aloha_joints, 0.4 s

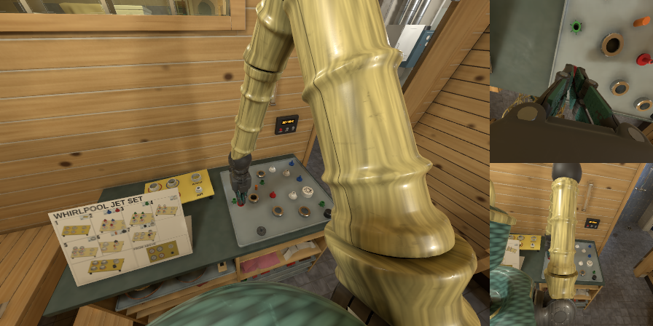R joints 143 2 5 128 -18 -16 26, 573 -189 149, 0 0 -100, -10 -100 0, 6. Torso joints 715. Base. Head -22 40. Camera 128 -32 753, 71 -28 -64, -37 -93 0
[2.488, 0.036, 0.096, 2.228, -0.315, -0.275, 0.456, 0.05, 0.715, 0.000, 0.000, 0.000, -0.379, 0.698]

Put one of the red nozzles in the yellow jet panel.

[2.477, -0.021, 0.199, 2.075, -0.247, -0.422, 0.496, 0.00, 0.715, 0.000, 0.000, 0.000, -0.376, 0.698]
